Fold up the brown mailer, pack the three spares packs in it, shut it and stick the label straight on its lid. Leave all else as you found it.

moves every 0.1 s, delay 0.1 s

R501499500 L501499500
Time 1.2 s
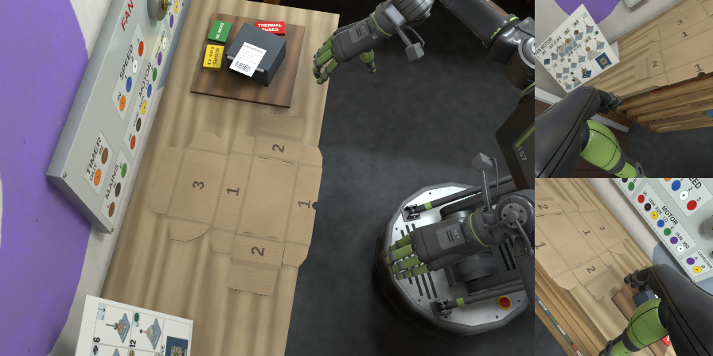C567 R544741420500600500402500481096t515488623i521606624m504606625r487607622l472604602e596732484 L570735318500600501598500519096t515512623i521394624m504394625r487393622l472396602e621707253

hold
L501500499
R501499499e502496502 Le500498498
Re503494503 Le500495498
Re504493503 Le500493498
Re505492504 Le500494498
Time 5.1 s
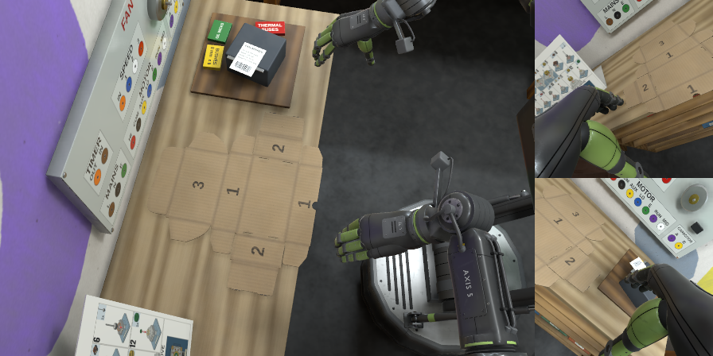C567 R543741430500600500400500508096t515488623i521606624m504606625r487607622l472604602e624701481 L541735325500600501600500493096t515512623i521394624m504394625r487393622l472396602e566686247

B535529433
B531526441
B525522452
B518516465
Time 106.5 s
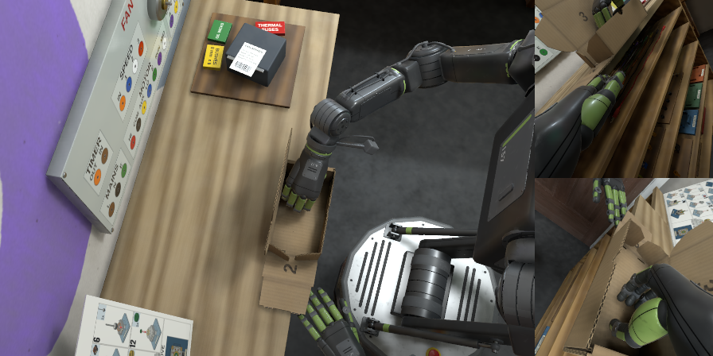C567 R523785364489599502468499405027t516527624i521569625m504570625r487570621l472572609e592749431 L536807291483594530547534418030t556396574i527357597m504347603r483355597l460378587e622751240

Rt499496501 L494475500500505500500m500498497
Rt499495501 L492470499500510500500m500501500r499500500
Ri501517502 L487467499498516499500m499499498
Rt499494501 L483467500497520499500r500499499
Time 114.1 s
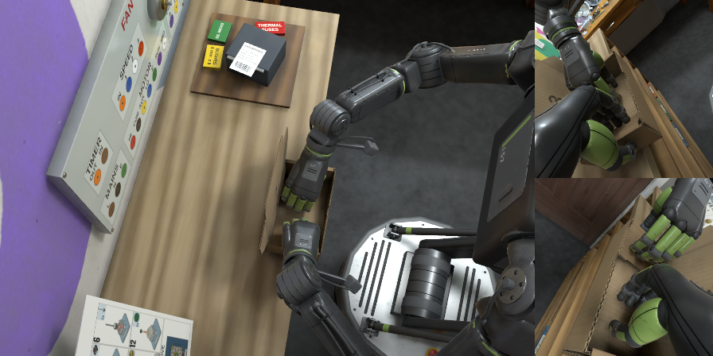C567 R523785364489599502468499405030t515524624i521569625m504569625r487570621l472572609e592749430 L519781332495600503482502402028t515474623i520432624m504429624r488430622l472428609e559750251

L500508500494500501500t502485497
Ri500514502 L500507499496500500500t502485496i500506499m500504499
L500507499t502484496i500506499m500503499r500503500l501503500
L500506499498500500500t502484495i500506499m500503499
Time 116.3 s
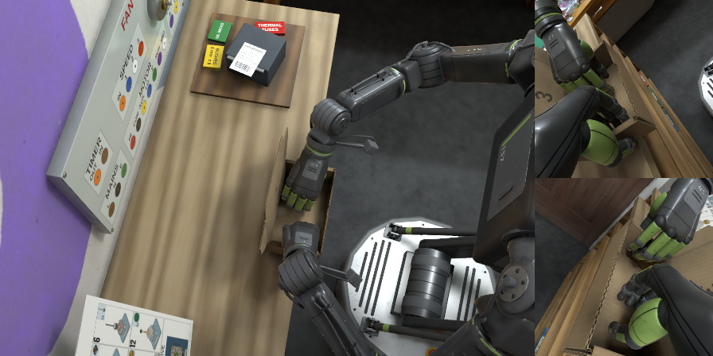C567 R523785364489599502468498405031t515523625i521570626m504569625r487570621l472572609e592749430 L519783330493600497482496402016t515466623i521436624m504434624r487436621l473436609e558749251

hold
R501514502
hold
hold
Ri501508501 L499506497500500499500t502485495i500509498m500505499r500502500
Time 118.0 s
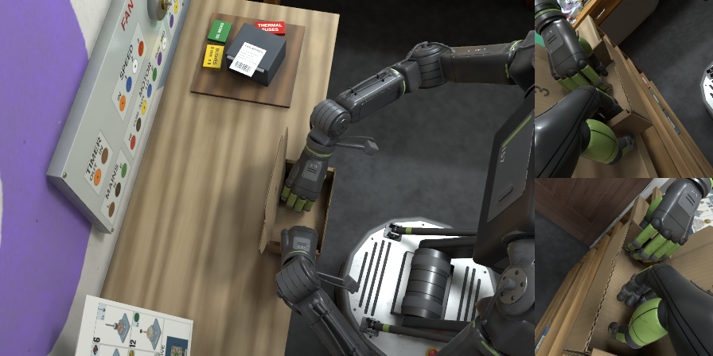C567 R523785364489599503468499405031t515522625i521569626m504569625r487570621l472572609e592749430 L518785328495600501483500402005t517460621i521441623m504439623r488438620l472435609e560749250

L493498505i500512496
Rt500504499i501508501 L495498504500500500500t501475488i499513496m501506499l500502500
Rt500501500 L496498504t501474487i499513495l500502500
Rt501499500 Lt501473487m500507498l500502500
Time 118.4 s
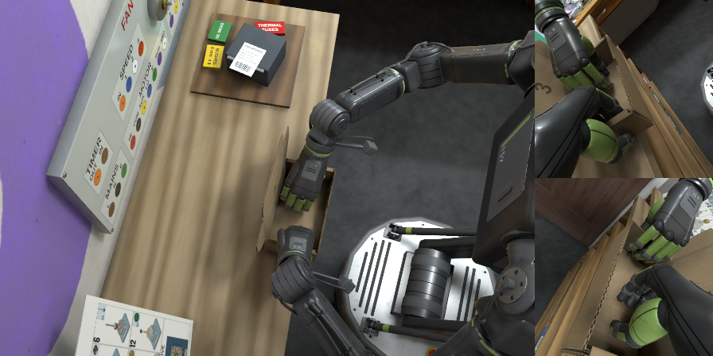C567 R522785364489599502468498405028t514526624i520569625m504569625r487570621l472572609e592749430 L516785329495600500482500402004t517460622i521442624m505440624r488438620l472438609e559749251

Ll501503499
Lr500502500
Rt501498501i502508502
hold
Rt501497501 Lr501503499l500501500
hold
Rt501496501
R504512502t501494501i502511502m500503500r500502500l500502500
R504506502t502493500
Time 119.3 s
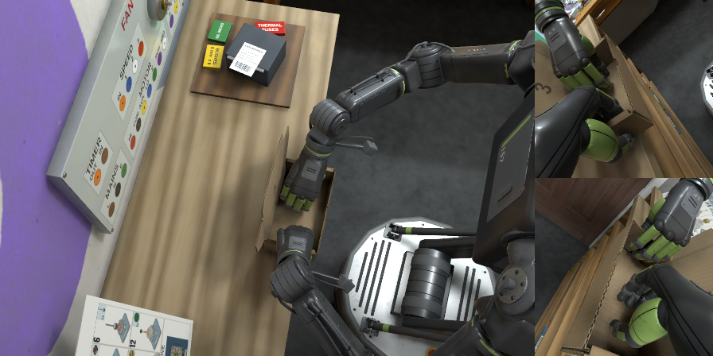C567 R522785364488599502468498405028t515526624i521569625m504569625r487570621l472572609e592749430 L516785329495600500482499402004t517460622i521442624m504440624r488439621l472438609e559749251

R503500503t502493500i502512501
R499498502t500497500 L494499504
R493498502501499499500t499501500 L491499504t500473486r500503499l501503499
R484498503501498500500t499503500i501502500 L484499504500498500500
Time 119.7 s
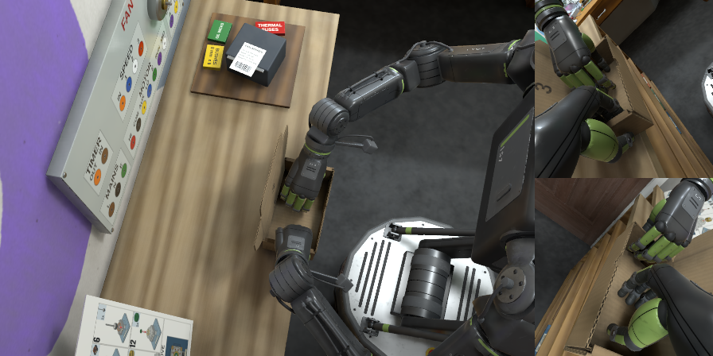C567 R522785365490599503468500405041t516519625i522579626m504572625r487572621l472574609e591748430 L514785330495600501482500402004t517459622i521441624m504440624r488439621l472439609e557749252

R477498505500498500500i500498500 L479499504500497500500
R473498505500498500500i499493500 L476499505500497501500
R474499505500498500500i498492499 L476499505500497501500
R476499505500498501500 L478499504
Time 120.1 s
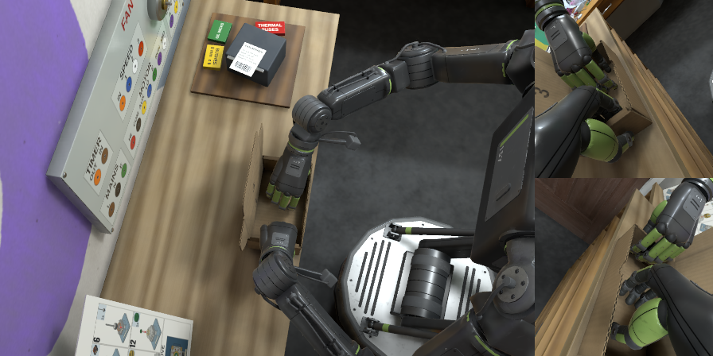C567 R511785366491600503471501404036t515522624i522576626m504572625r487572621l472574609e583744426 L505785332495600501485500401004t517459622i521440624m504440624r488439620l473440609e552748257

R480499505500498501500 L482499504500498500500
R488501503i500499500 L489498503
R496504501 Lt499475487i499515494m501507497r500503499l501500500
R501506501 L501499500
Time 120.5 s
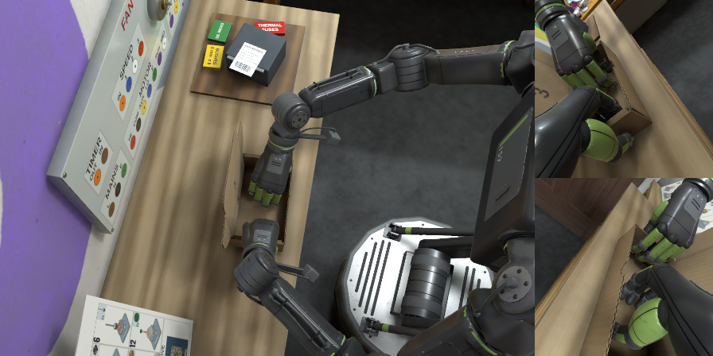C567 R504785368490599503473500404034t515522624i521571625m504572625r487572621l472574609e579742423 L498785333495600501488500401004t517459622i521440624m504440624r488440620l473440609e549748261

R502508502 Lt499474487i499517494m501508497
hold
hold
Ri500502501
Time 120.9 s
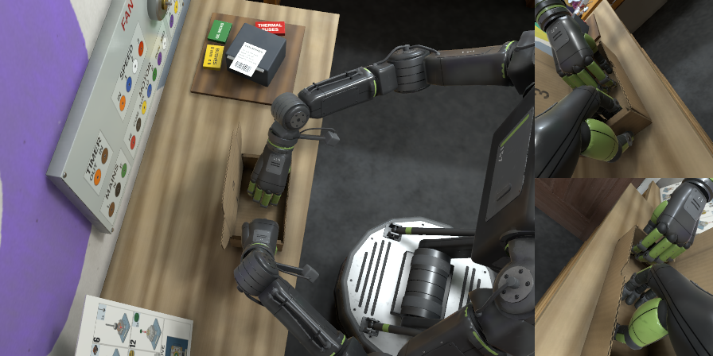C567 R503785367490599502473499404034t515522624i521570625m504572625r487572621l472574609e579742423 L498785333495600501488500401004t516459622i522440625m505440625r488440620l474440609e549748261

hold
L501499501t499480490i499513495m500507497l499500500
Ri499503501 L500499501500499500500t499493497i499504498m500502499r500501500l499500500
L499499502500497500500t500501500i500499500m500499500r500499500l500499500
Rt499500500i499504501 L498499503500496501500t500503500i500497500m500497500r500497500l501497500
L497498504500497501500t500504500i501495500m500495500r500495500l501494500
L497491503500498500500t499512501i500490501m500491501r500491501l500491500
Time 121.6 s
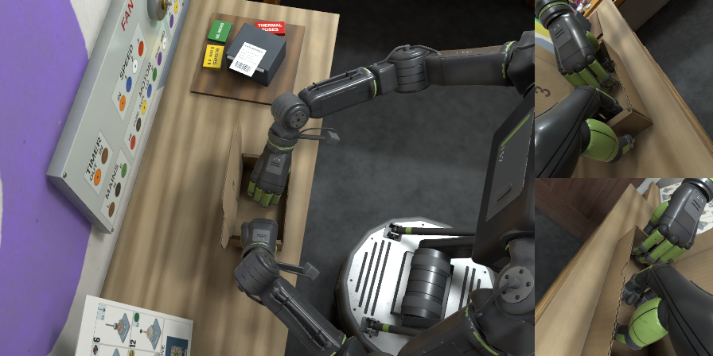C567 R504785367490599502473499404034t515522624i521570625m504572625r487572621l472574609e579742423 L498785334494600501492500400010t517463623i522438625m504438625r488437621l474437609e550748261

Ri500505501 L497482501t498514501i500494500m500494500r500494501l499493500
L498472500i499497500m500497500l499495500
L498467500t499501501r500502500l499501500
Ri500505501 L497472498t500492500i499502500m500501500
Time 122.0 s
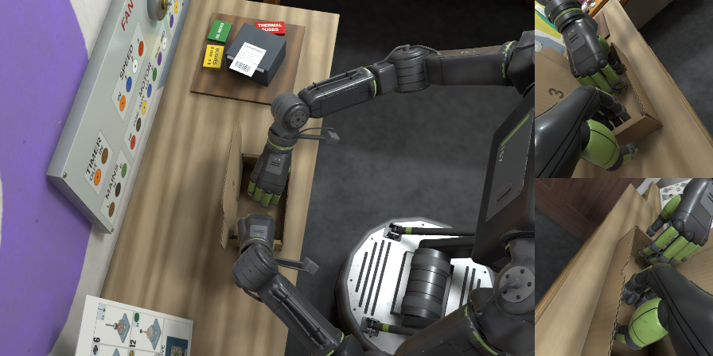C567 R504785368490599502473499404033t515522624i521570625m504572625r487572621l472574609e579742423 L496776334495600501493500400031t515476624i521431625m504431625r488431622l473429609e546745261

L497480495t500497500i500503500m500503500
Ri500506501 L498490492499501498500t500497499i500502500m500501500
L499496489499501497500t500502500m500502500
L500501492500501497500t500496500m499500500
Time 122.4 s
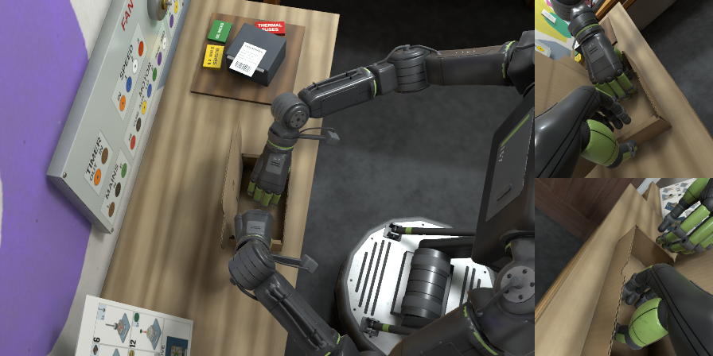C567 R504785368490599502473499404033t515522624i521570625m504572625r487572621l472574609e579742423 L495769332496600500492500400023t515471624i521433625m504433625r488433621l472431609e544742260

Ri500506501 L500504497t501491498i500503499m500501499
L500508500t501487497i500506499m500502500
L501510500t500505501i500500501m500500501
Ri500507501 L501510500
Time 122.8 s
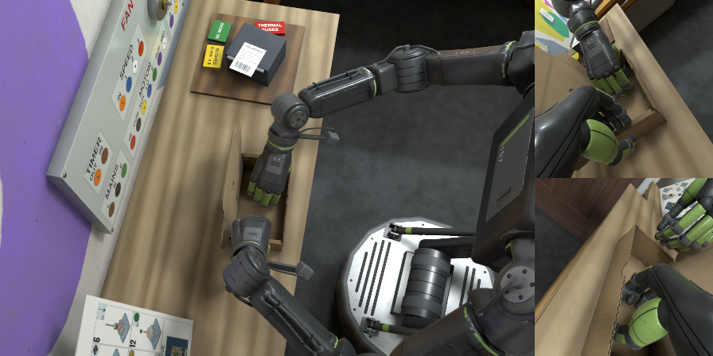C567 R504785368490599502473499404033t515523624i521570625m504572625r487572621l472574609e579742423 L495772330498600501492500400011t516462622i521437624m504434625r488433621l472431609e545743260

L501508500i500496501
L501509500i500495502
Rt500499500 Li500493502
Li500492502
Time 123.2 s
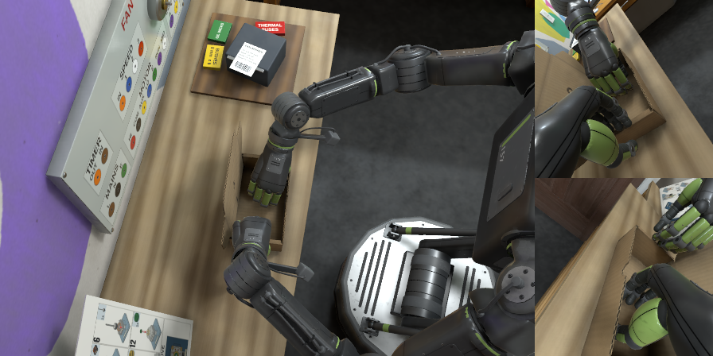C567 R504785368490599502473499404034t515523624i521571625m504572625r487572621l472574609e579742423 L495772330498600502492502400020t515472624i521439624m504435625r488433621l472431609e545743260

Li501491502m500497501
Li501490502
hold
R501505501t501497500i500509501m500502500r500502500l500502500 L500507500t500502500i500487503m500495502r500498500l500498500
R502494501502497499500t501496500 L501500500i500486503m500495502
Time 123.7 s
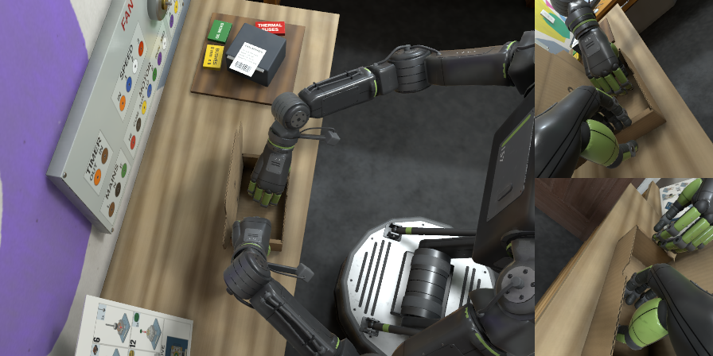C567 R504785368490599502473499404035t515522624i521571625m504572625r487572621l472574609e579742423 L495772330498600502491502400023t515473624i521437624m504434625r488432621l472431609e545743260

R503479501501495500500t500497500i500509501 L502490500498499500500t500505500i500482502m500491501r500496500l500495500
R502462500500495500500t499500500i500501500 L509477504499495500500i500485501m500494500
R505452502t500497500m500503500r500504500l500504500 L518466507501489500500i500498499m500499499
R509453506500501499500i500498499 L531466511503480499500i500507499m500502499
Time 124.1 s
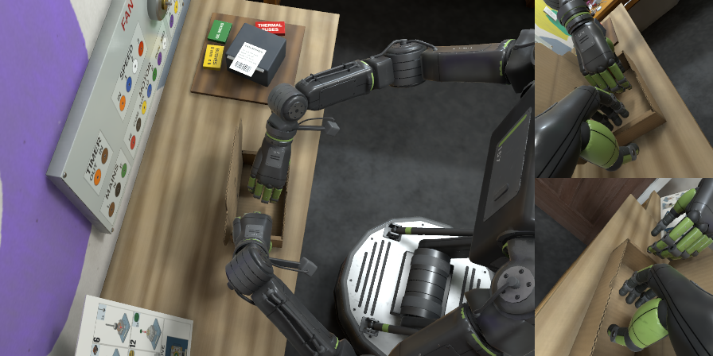C567 R504772368490599502479500402042t515519624i521578626m504574625r487575621l472577609e577737425 L498764331499600501500501400039t515477624i521420626m504426626r488429621l473426609e545742258

R513461513499505498500t500498500 L536471514505476499500i500508499
R526471527498513496500i500499500 L525482511504483500500i500505500
R540478541497522496500 L509493505
R550484550496527497500 L502499502500499499500i500501500
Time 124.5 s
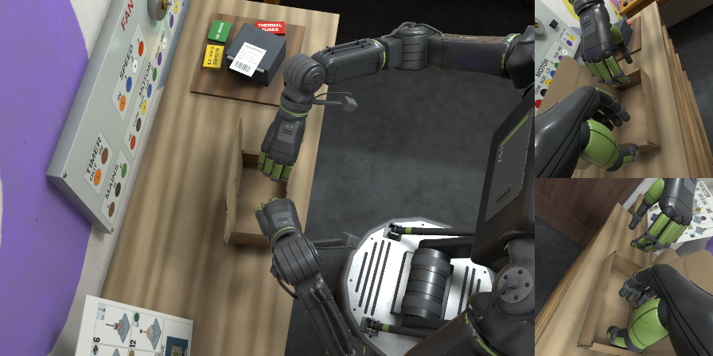C567 R515758379494600501461499408045t515517624i521577625m504577625r487577621l472579609e585736438 L507756335498600505524506403035t515478624i521428626m504428625r488428621l473426609e549744255

R553487551495528498500
R543491539496522498500
R529495524497514499500
R513498511499507499500
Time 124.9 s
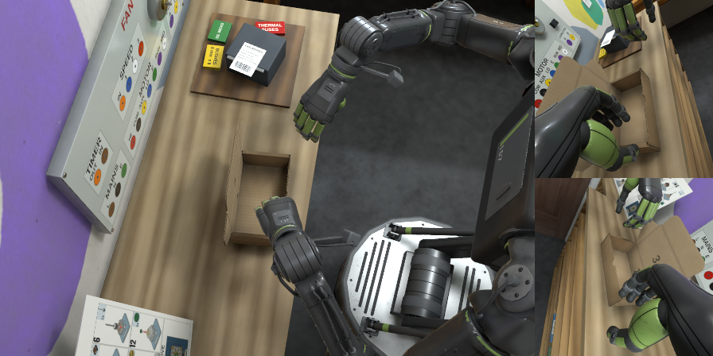C567 R533754395496600497434495425045t515517624i521577626m504577625r487577621l472579609e607737453 L508756336499600505523505403034t515478624i521429625m504428625r488428621l473426609e549744255

hold
hold
hold
hold
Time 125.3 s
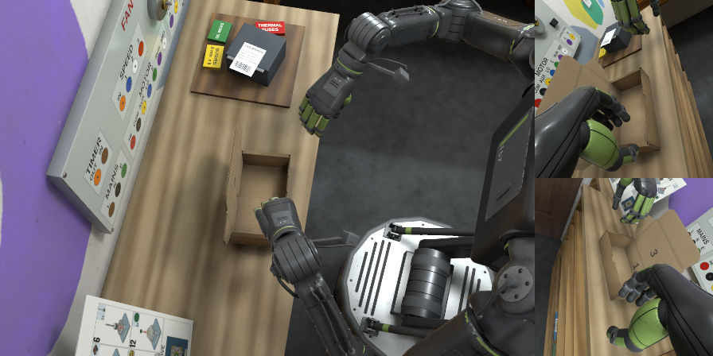C567 R533755396497600497433495426045t515517624i521577626m504577625r487577621l472579609e608737453 L507756336499600505523505403034t515478624i521429625m504428625r488428621l473426609e549744255

hold
R502499500 L502499499
L502499498
L502499499
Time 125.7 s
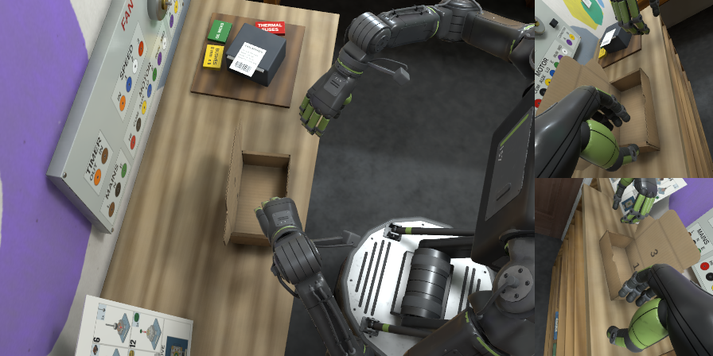C567 R534754396497600497433495426045t515517624i521577626m504577625r487577621l472579609e608737453 L508756335499600505523505403034t515478624i521429625m504428625r488428621l473426609e549744254

R501500500
hold
hold
R501499500 B501499502
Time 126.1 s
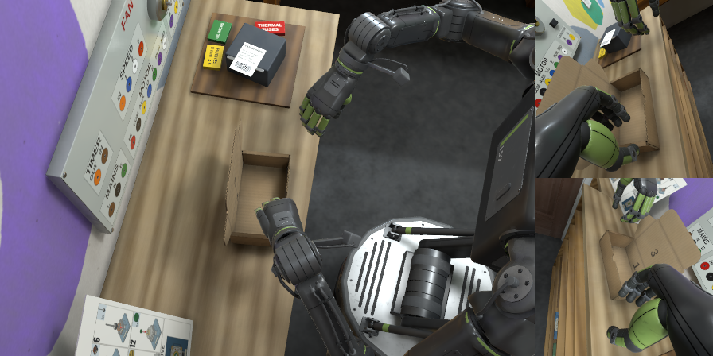C567 R534755396497600497433495426045t515517624i521577626m504577625r487577621l472579609e609737453 L508756335499600505523505403034t515478624i521429625m504428625r488428621l473426609e549744254

B504496513
B508491530
B514485548
B518482558
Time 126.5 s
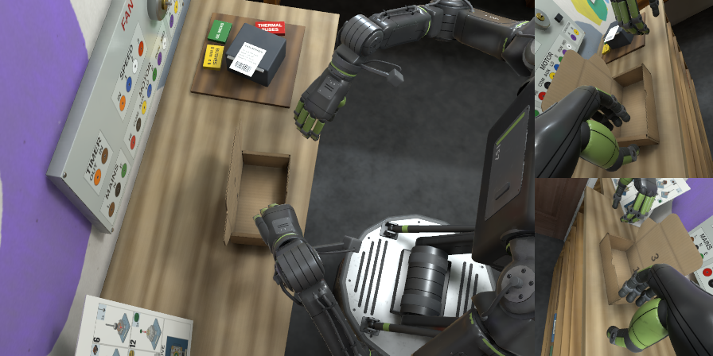C567 R528754392497600497439495421045t515517624i521577626m504577625r487577621l472579609e597737456 L507756330498600505531506405034t515478624i521429625m504428625r488428621l473426609e554744253

B519481563
B518482560
B515484551
B510489536
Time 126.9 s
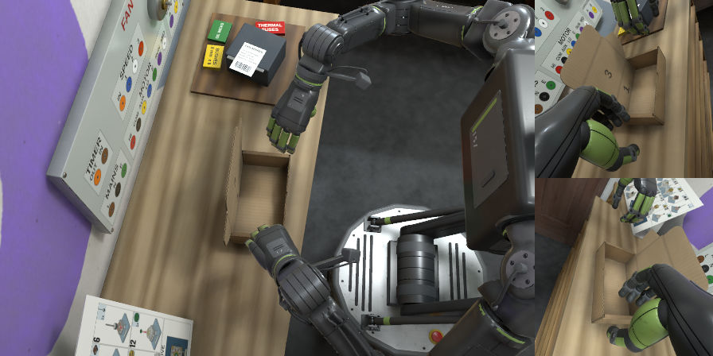C567 R513755385498600496454495412045t515517624i521577626m504577625r487577621l472579609e572737459 L504756320498600505547505412034t515478624i521429625m504428625r488428621l473426609e565744251

B504495517
hold
hold
hold
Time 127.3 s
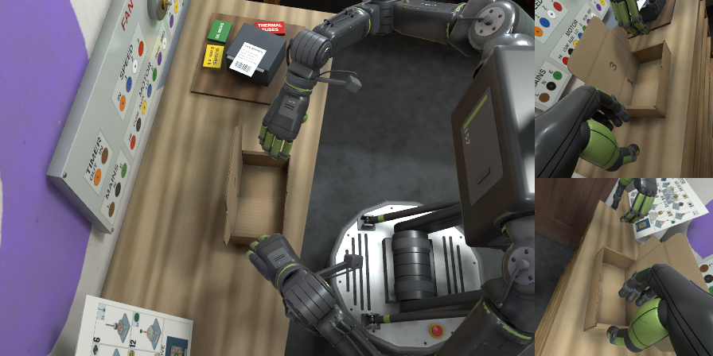C567 R512754383497600496456495410045t515517624i521577626m504577625r487577621l472579609e568737459 L505756317497600505550505413034t515478624i521429625m504428625r488428621l473426609e567744251

hold
hold
hold
hold
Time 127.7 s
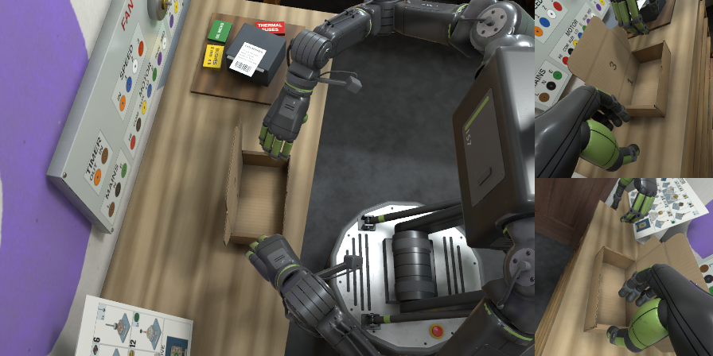C567 R512755383498600496456495410045t515517624i521577626m504577625r487577621l472579609e568737459 L504756317498600505550505413034t515478624i521429625m504428625r488428621l473426609e567744251

hold
hold
R500500511501509500500t500497500i500503500m500504500r500503500l500503500
R498501524501520499500t500488500i500512500m500512500r500512500l500511499
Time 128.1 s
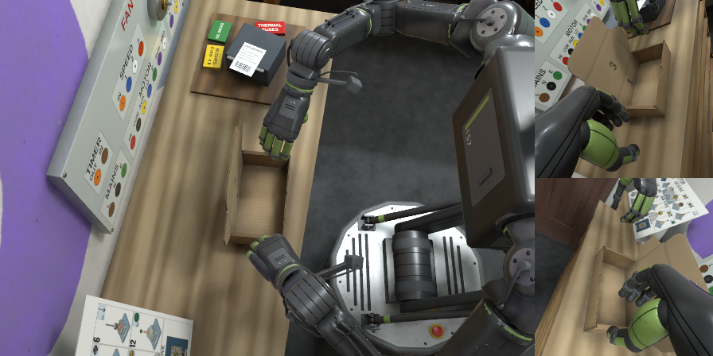C567 R512755384498600497452496412046t515516624i521577626m504578625r487578621l472580609e569737460 L505756317497600505550505413034t515478624i521429625m504428625r488428621l473426609e567744251

R496503540502531499500t500489500i500511500
R493503551502538498500
R492503554501537498500
R490503552501531499500
